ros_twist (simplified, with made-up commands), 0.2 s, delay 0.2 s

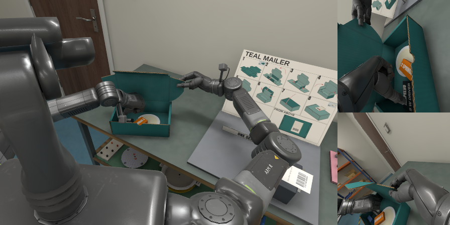R 652 -150 981, -18 94 -30, 97 21 9, 0, tips 15 39 124, 24 52 126, 6 53 125, -10 43 56, -22 42 51. L 596 36 847, 36 17 -92, -53 85 -5, 33, tips 15 15 122, 19 -31 79, 5 -36 67, -10 -40 66, -22 -39 60. Base. Camera -83 -154 1441, 76 5 -65, 8 -100 3

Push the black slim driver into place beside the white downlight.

right_twist: {linear: {x: 0.000, y: 0.000, z: 0.000}, angular: {x: 0.00, y: 0.00, z: 0.00}}
right_gripper: {position: 0.000}
right_thumb: {thumb_x: 0.000, thumb_y: 0.000, thumb_z: 0.000}
right_index: {index_x: 0.000, index_y: 0.000, index_z: 0.000}
right_middle: {middle_x: 0.000, middle_y: 0.000, middle_z: 0.000}
right_ring: {ring_x: 0.000, ring_y: 0.000, ring_z: 0.000}
right_little: {little_x: 0.000, little_y: 0.000, little_z: 0.000}
left_twist: {linear: {x: -0.001, y: -0.002, z: -0.025}, angular: {x: 0.00, y: 0.00, z: 0.00}}
left_gripper: {position: 0.035}
left_thumb: {thumb_x: 0.000, thumb_y: 0.000, thumb_z: 0.000}
left_index: {index_x: 0.000, index_y: -0.004, index_z: -0.008}
left_middle: {middle_x: 0.000, middle_y: -0.005, middle_z: -0.005}
left_ring: {ring_x: 0.000, ring_y: 0.000, ring_z: 0.000}
left_little: {little_x: 0.000, little_y: 0.000, little_z: 0.000}
cmd_vel: {linear: {x: 0.000, y: 0.000}, angular: {z: 0.00}}
